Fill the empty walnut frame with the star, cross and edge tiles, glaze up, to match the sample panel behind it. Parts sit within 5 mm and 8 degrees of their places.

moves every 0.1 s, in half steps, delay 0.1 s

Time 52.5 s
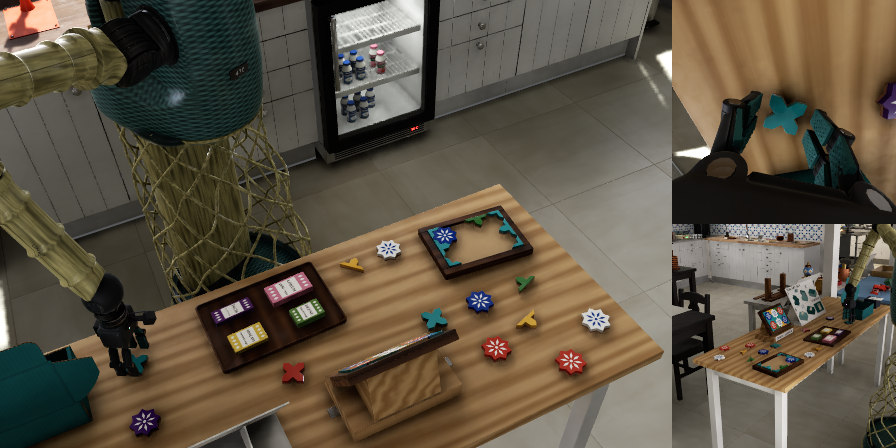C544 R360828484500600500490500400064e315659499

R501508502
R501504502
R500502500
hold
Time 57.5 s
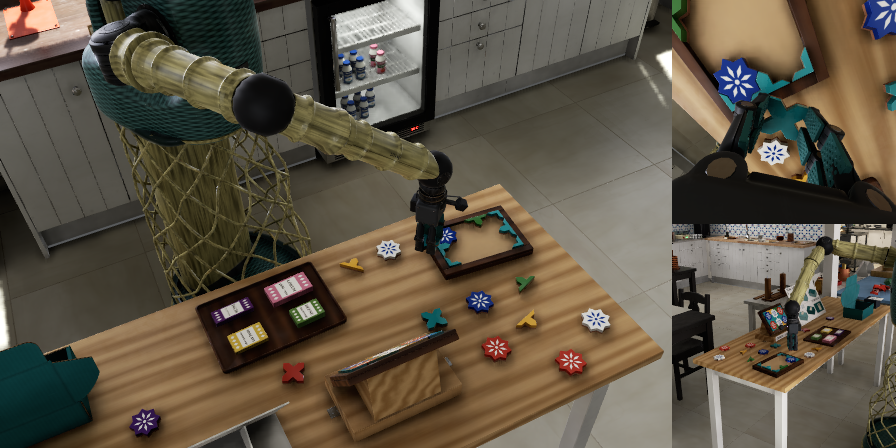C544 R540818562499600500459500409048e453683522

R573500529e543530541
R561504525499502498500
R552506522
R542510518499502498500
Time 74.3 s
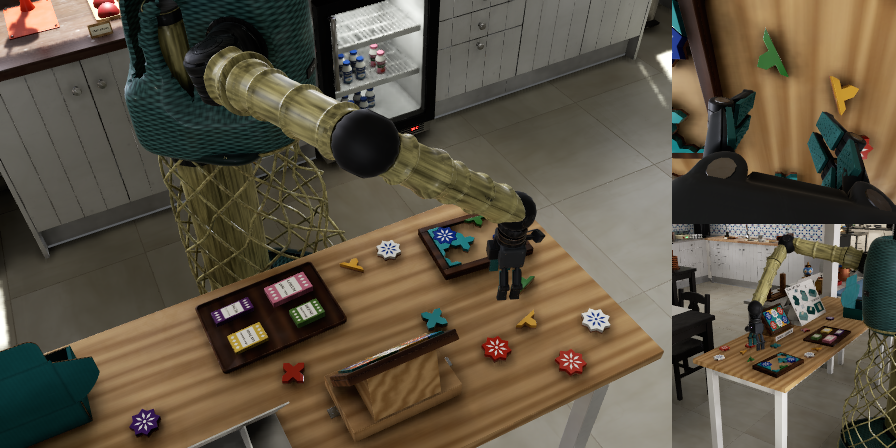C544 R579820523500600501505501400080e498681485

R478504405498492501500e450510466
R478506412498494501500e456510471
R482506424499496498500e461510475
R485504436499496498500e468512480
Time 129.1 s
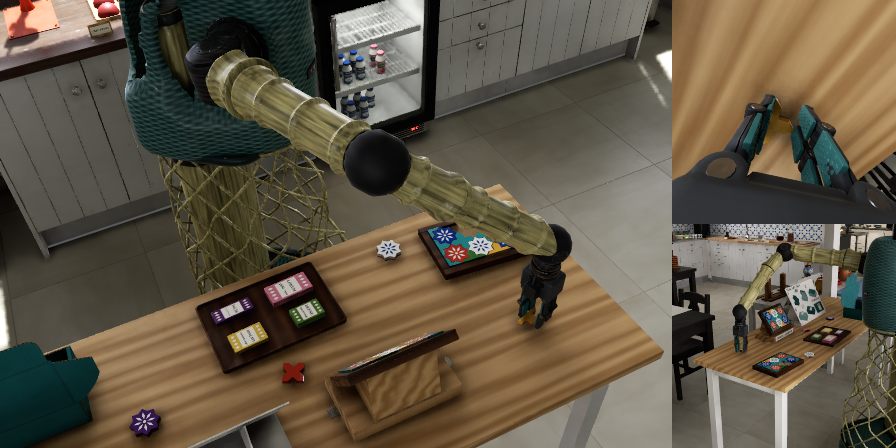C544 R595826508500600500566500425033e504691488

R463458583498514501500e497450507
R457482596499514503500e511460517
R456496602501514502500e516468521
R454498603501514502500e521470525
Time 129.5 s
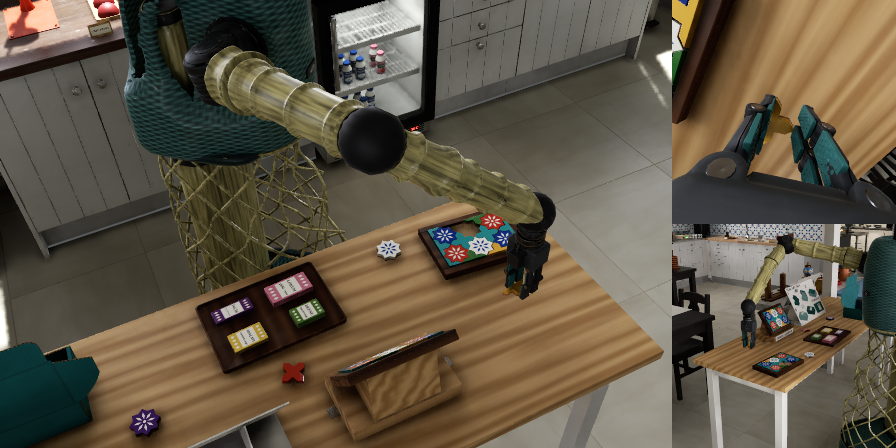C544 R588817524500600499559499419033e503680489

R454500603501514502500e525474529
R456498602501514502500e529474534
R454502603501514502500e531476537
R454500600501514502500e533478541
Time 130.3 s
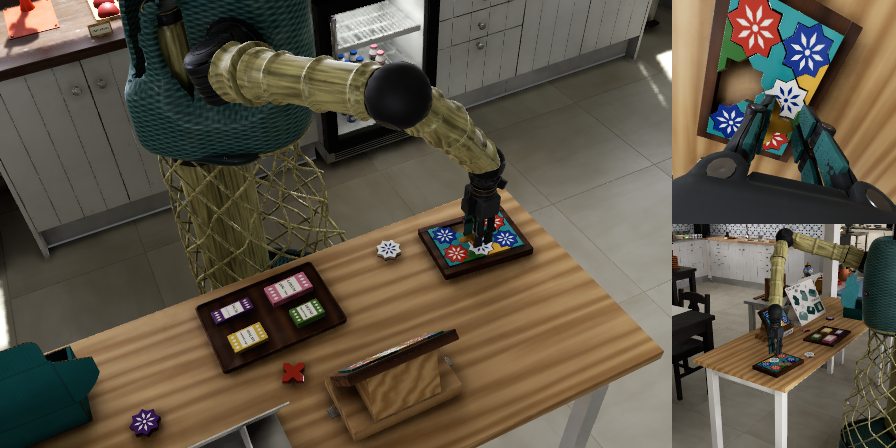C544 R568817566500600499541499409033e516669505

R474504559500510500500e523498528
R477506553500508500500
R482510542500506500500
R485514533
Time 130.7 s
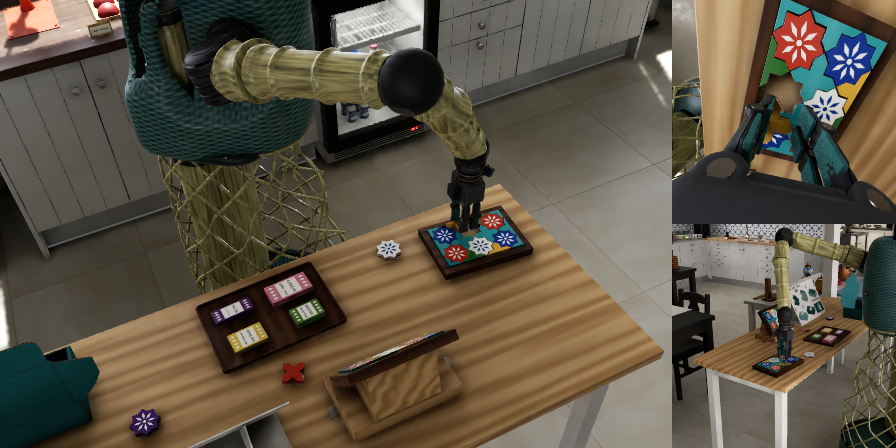C544 R562818579500600499534499406033e521668513

R491516520503502501500
R495516510
R499512503
R500508500
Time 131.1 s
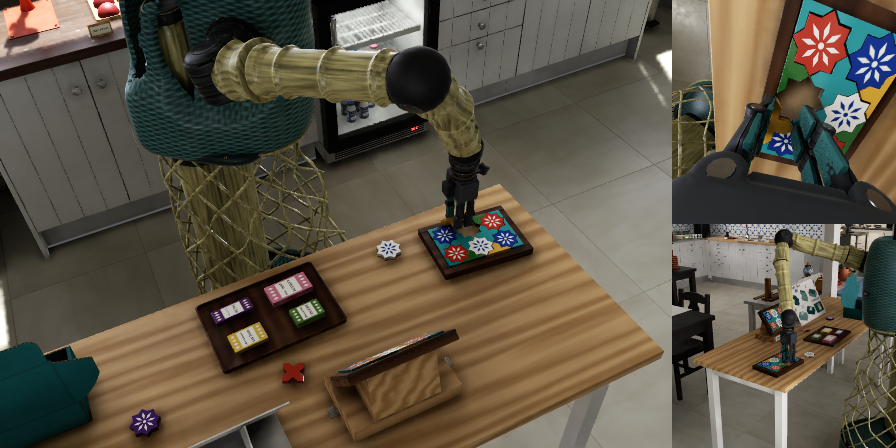C544 R560822584500600500532501405033e524670516

hold
hold
hold
R500504500
R499508503497500499500
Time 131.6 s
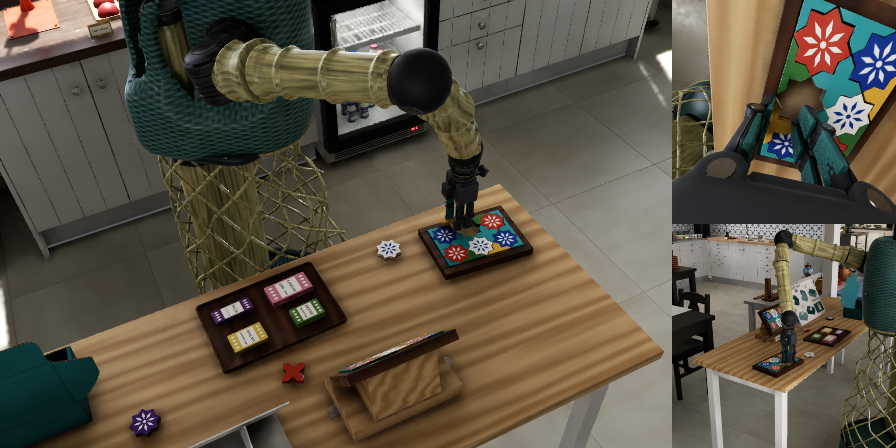C544 R560823584500600501532501405033e525671516

R498512504492500498500
R498514504488500496500e521502529
R498512504488500496500
R497510502488500496500
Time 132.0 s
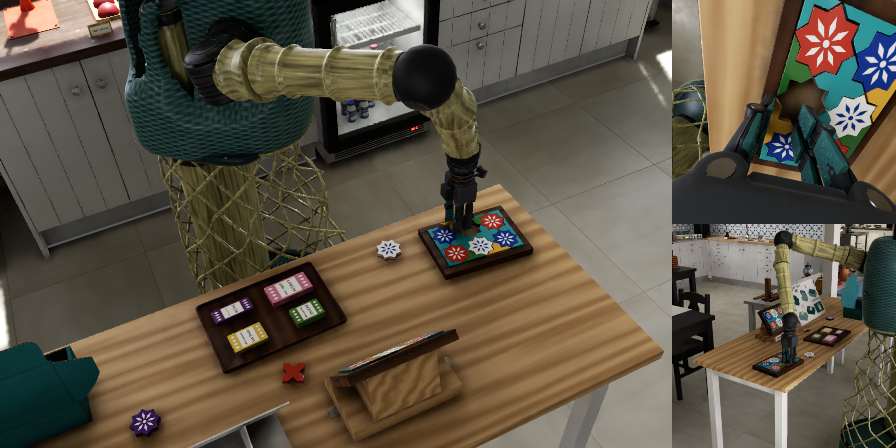C544 R559825584501600496532496405033e528671520

hold
R499502503497500499500
hold
hold
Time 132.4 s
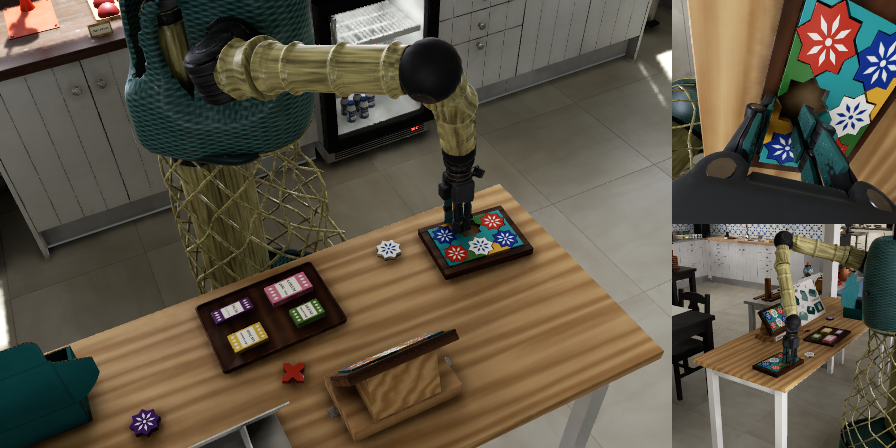C544 R559826585503599490532489406033e530671525

R500500500502500499510
R500500500502500499505
hold
hold
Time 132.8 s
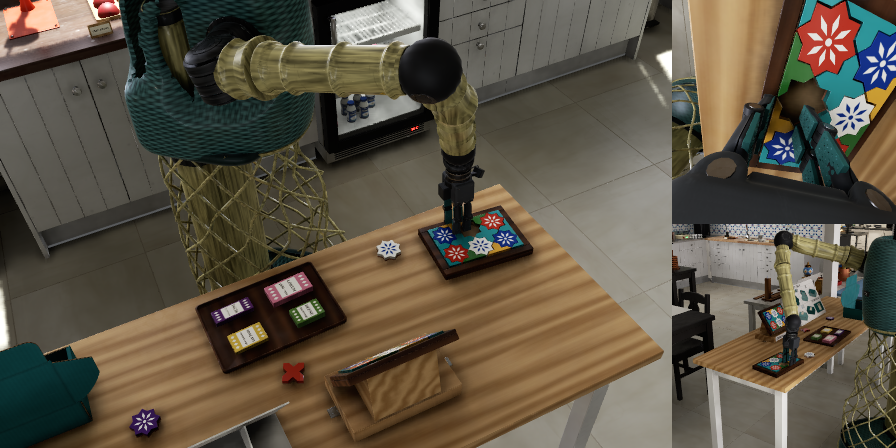C544 R559826585504599490532490406037e530671524

hold
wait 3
R500502500498500501500
hold
hold
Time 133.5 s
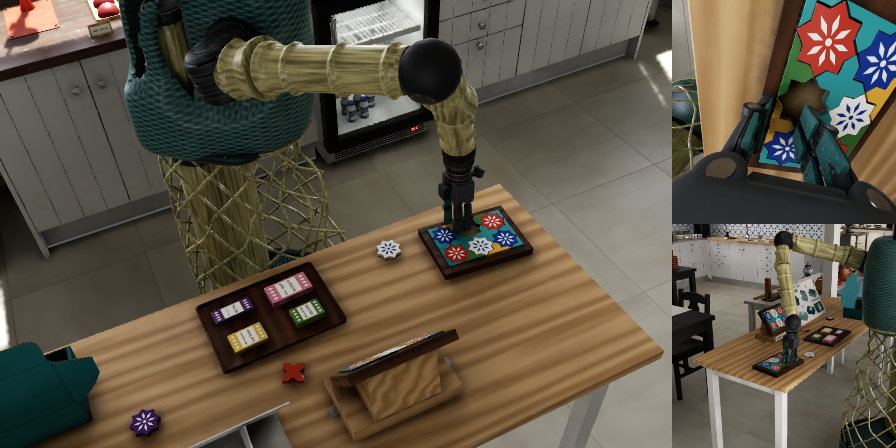C544 R559826585503599490532490406038e530671524

R494482499500502500500
R486464497503504501540
R459460488503508501540e469466470
R429472478504512502537e461476454
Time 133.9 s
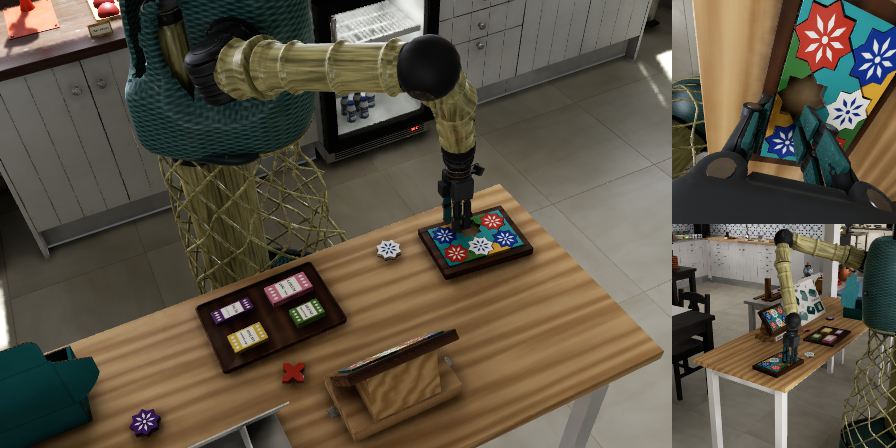C544 R558823584503600491531490405042e528668523

R411490471506514501500e457490444
R406502467506514501500e457502440
R404510468507516503500e455514436
R408510471507516503500e453518437
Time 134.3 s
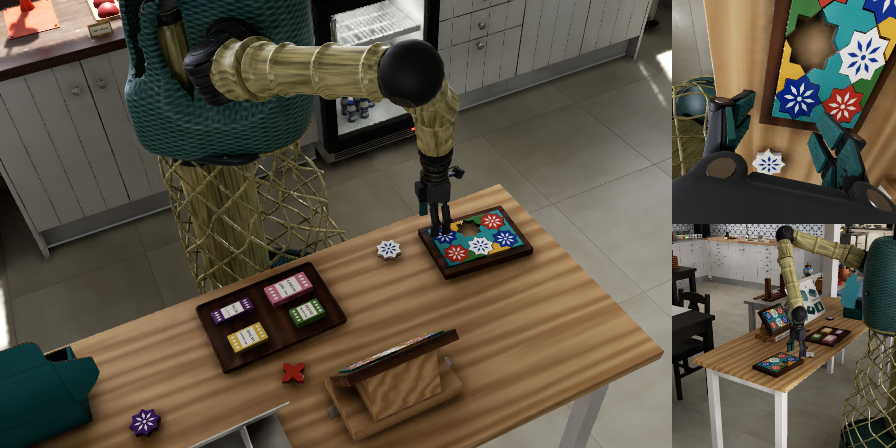C544 R541820578502600494522494403079e520665512

R415512474506514501500e455524443
R427510478506510501500e457520447
R441508481504508502500e462520455
R453504485503508501500
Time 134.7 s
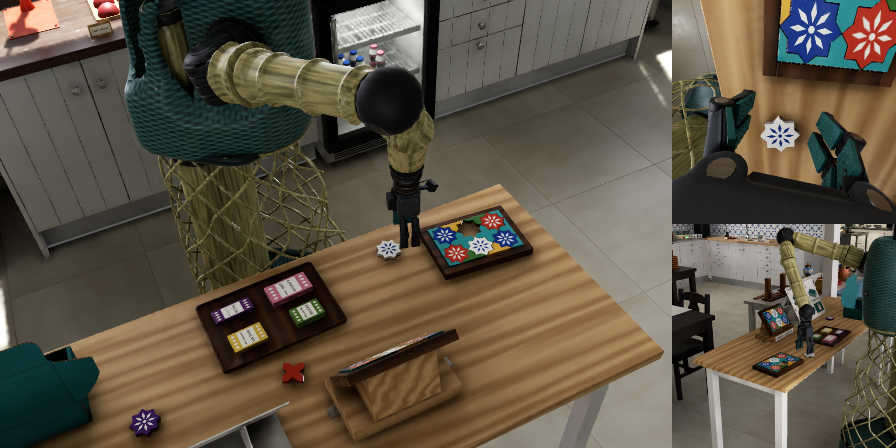C544 R523822572500600499512499401079e509669498

R463504490
R471504492501504502500
R482502495
R491500496
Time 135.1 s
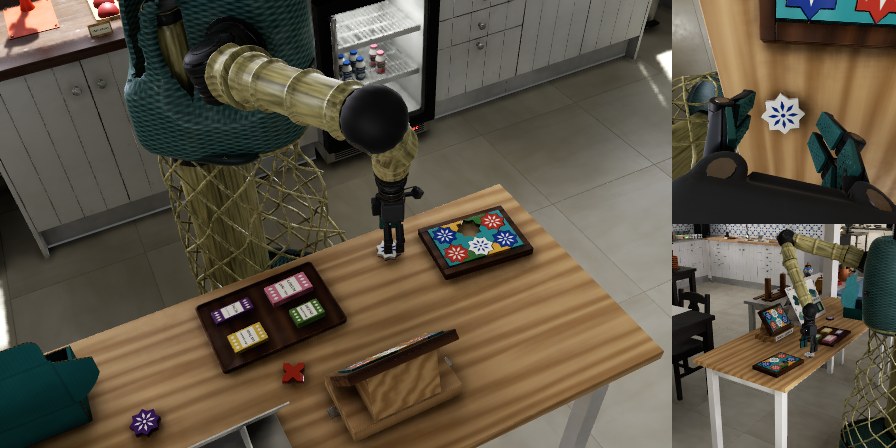C544 R514823569500600500508500400079e503672492

hold
R498500501
hold
hold
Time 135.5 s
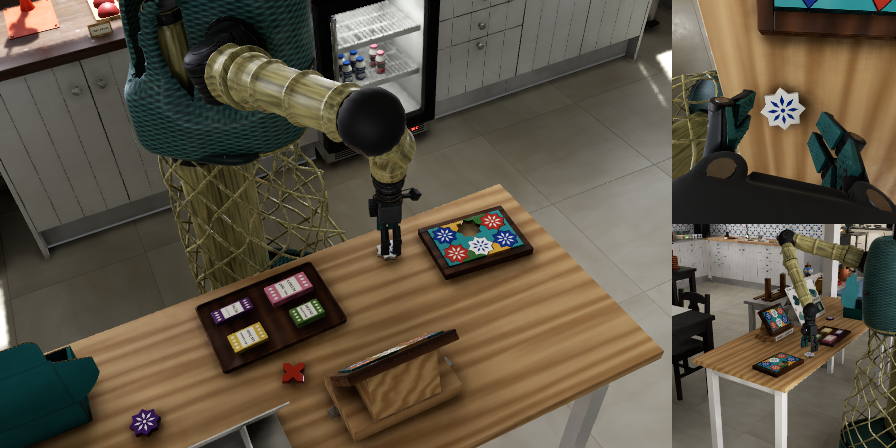C544 R513823568500600500507500400079e503673491

hold
hold
R501514502
R502528503
R499532503
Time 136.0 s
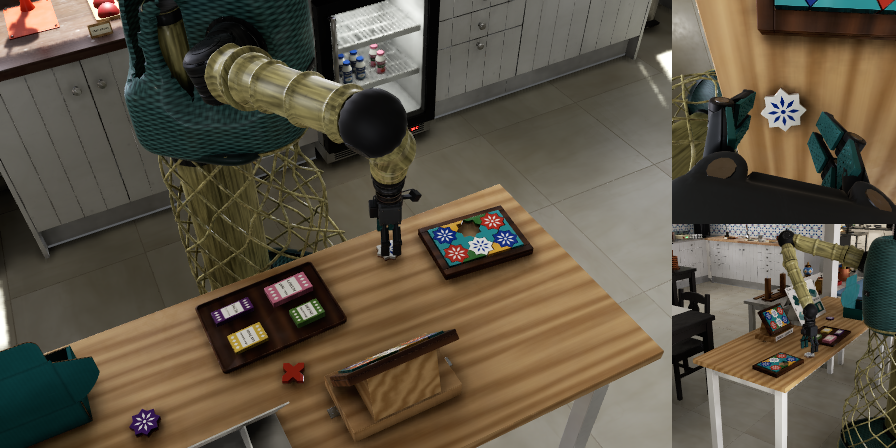C544 R513825569499600500507500400079e503674491

R501526502
R500520500
R500516500
R498510501
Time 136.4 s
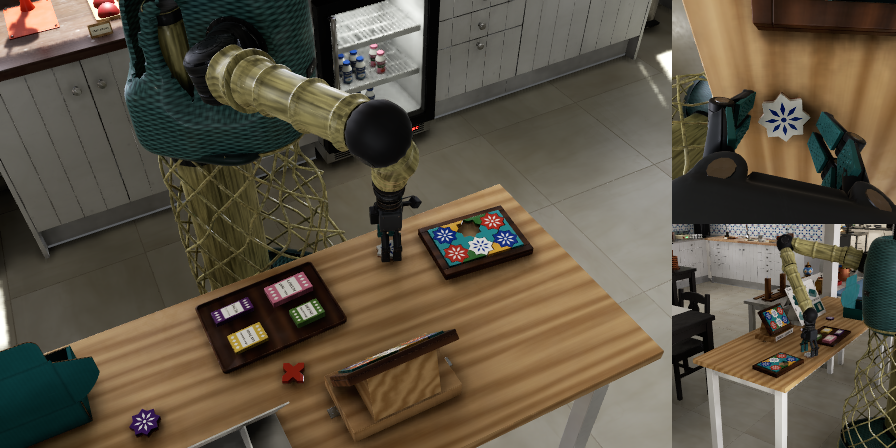C544 R513830569499600500507500400079e505679491

R500506500
hold
hold
R501498502499500498472
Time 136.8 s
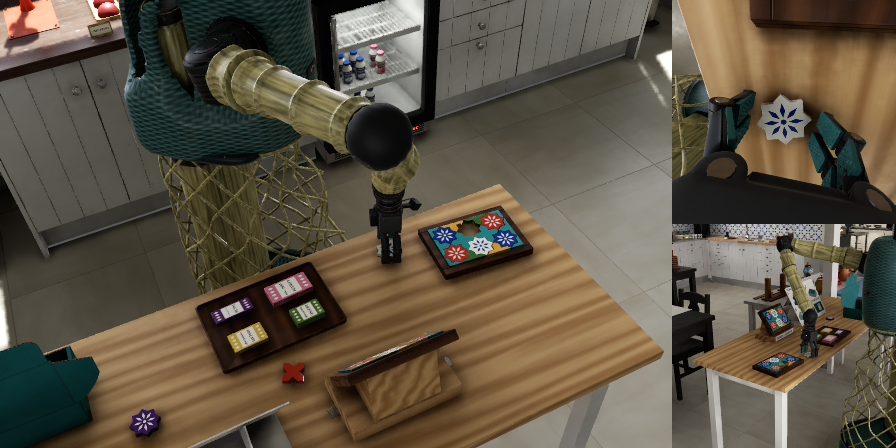C544 R513832569499600500507500400079e506681491

hold
R498500501
hold
hold
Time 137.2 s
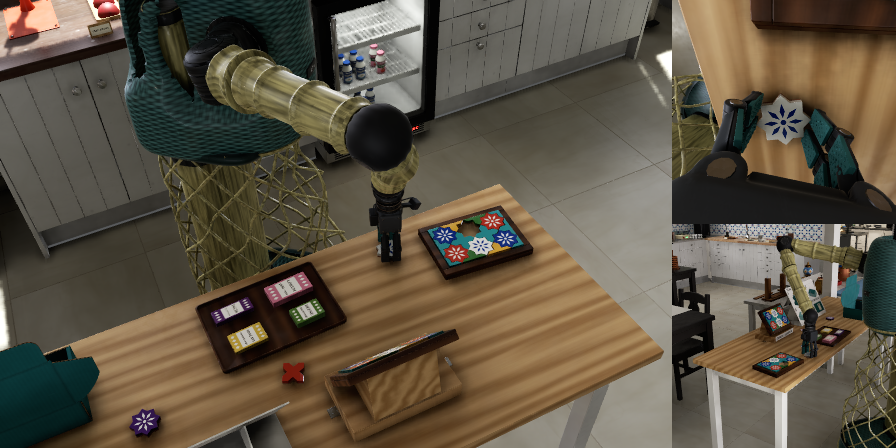C544 R513831569500600500507500400062e506681491

hold
R501478502501502502490
R507456503
R530440507500504500500
R556440514
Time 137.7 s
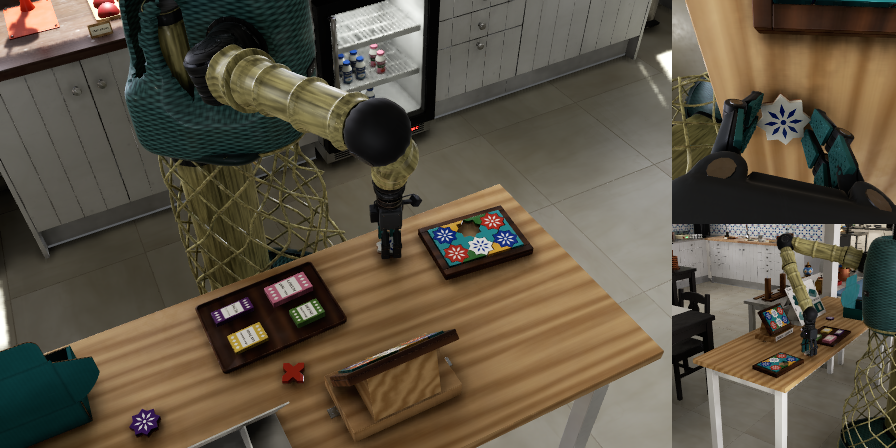C544 R514827569500600501506501400062e505677491

R583456519498506501500
R598478523500508500500
R602492523500506500500e538490542
R601496521500506500500e536500539
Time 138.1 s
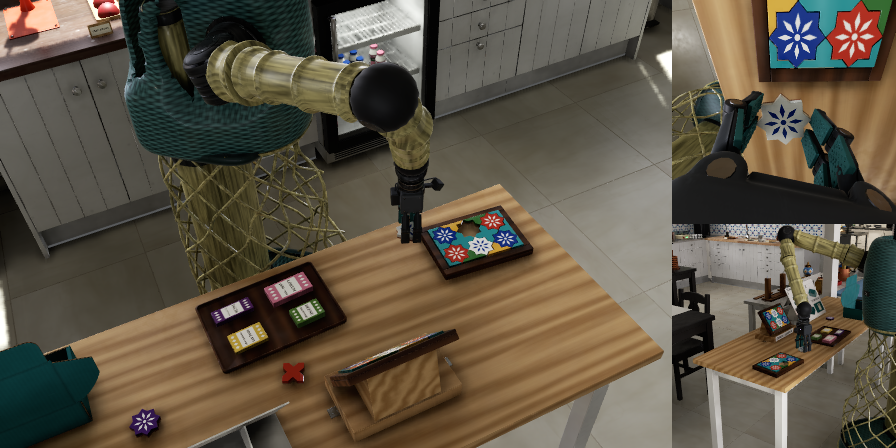C544 R529818573499600500502500400062e509666500

R596498520502506499500e532504532
R588498520501506497500e529508531
R575502517e526512526
R566504515499504498500e524514523
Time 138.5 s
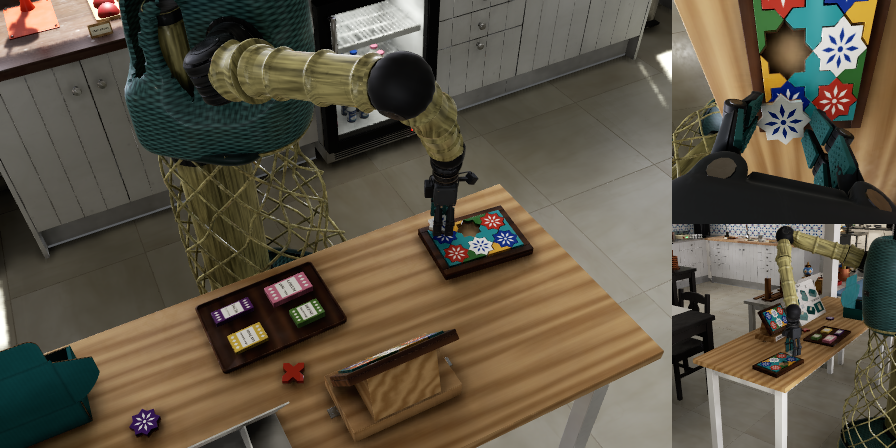C544 R550817577499600500497500400062e517666508

R558504513500504500500
R550508511500504500500
R538514507
R528516506501502497500
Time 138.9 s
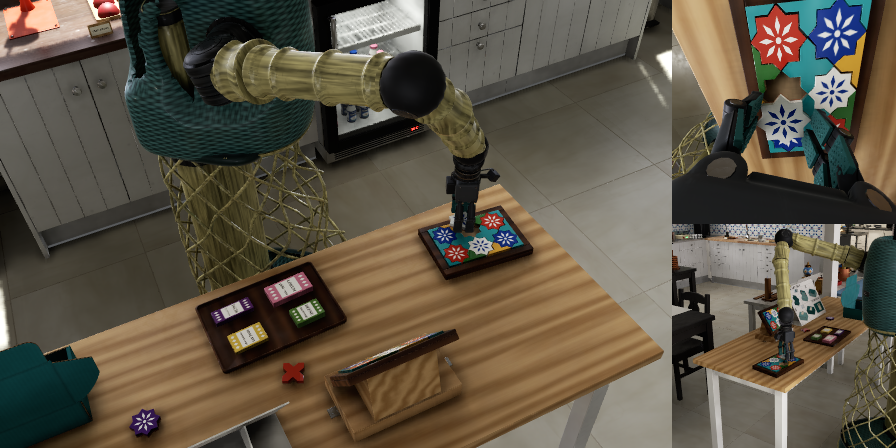C544 R563819580499600500494500400062e522670513

R517516504
R508514502
R503512501
R501506502e501510497
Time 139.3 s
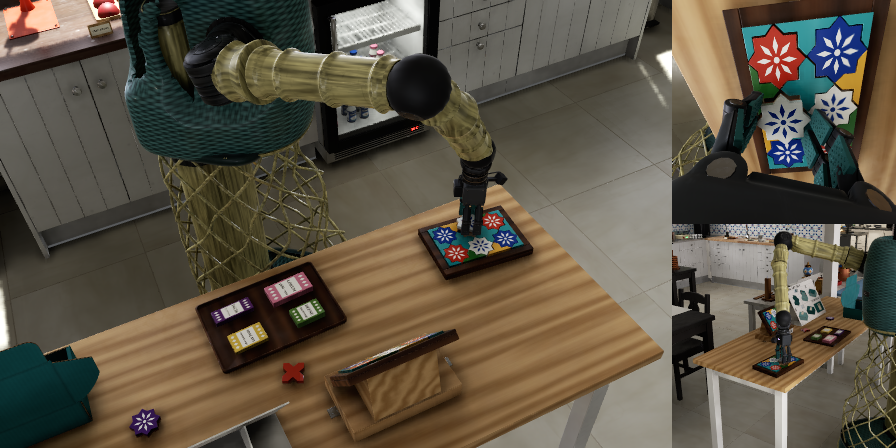C544 R567823581500600500494500400062e524673515

hold
R500500500
hold
hold
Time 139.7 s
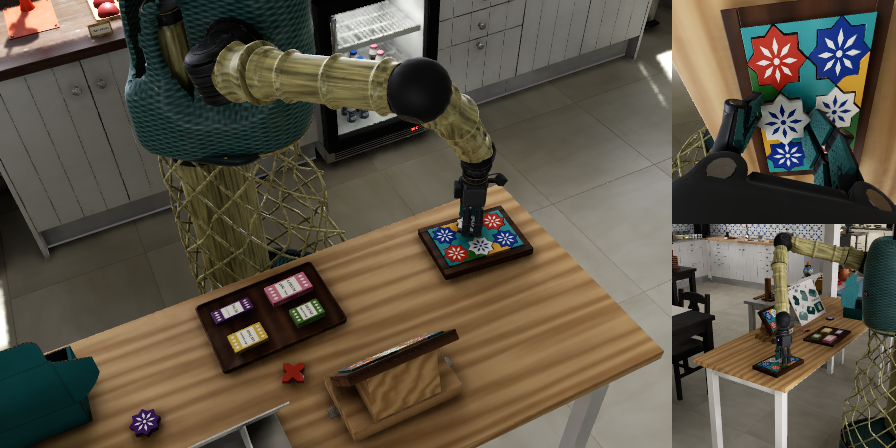C544 R567824581500600500494500400062e525674514

R498500501500502500500
R498504501
R498508501
R500510500
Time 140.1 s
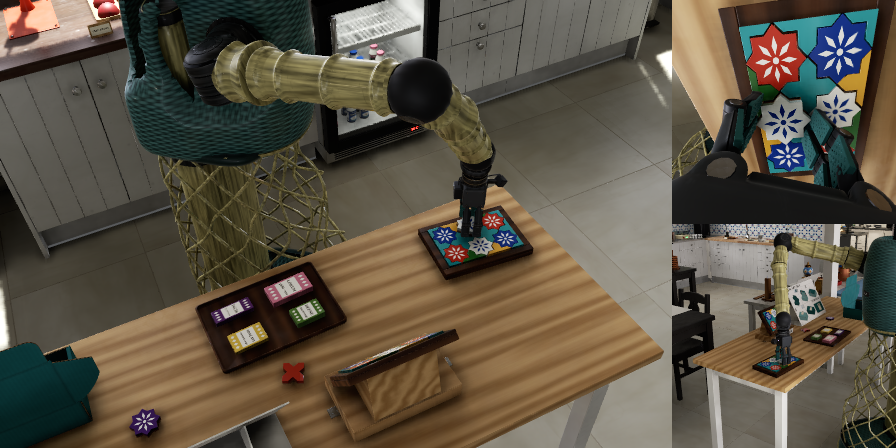C544 R567824581500600500493500400062e525674515

R501510502
R501508502
hold
hold
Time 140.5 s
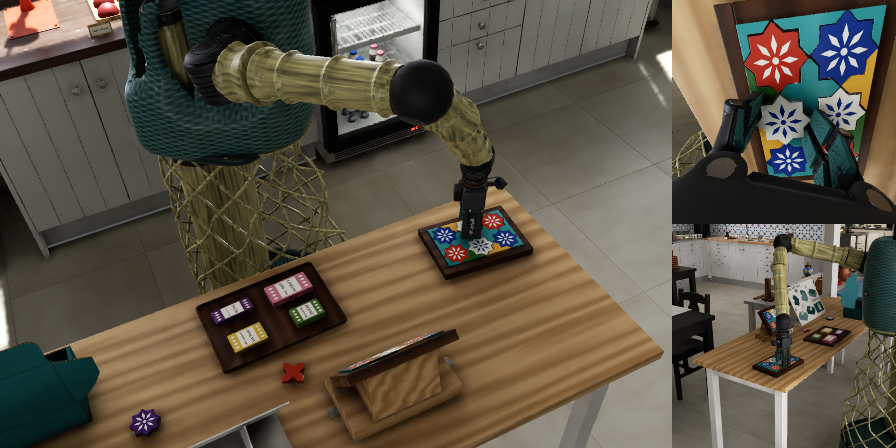C544 R567826582500600500493500400062e526676515

R500500500
hold
R500500500500500500510
R500500500500500500508
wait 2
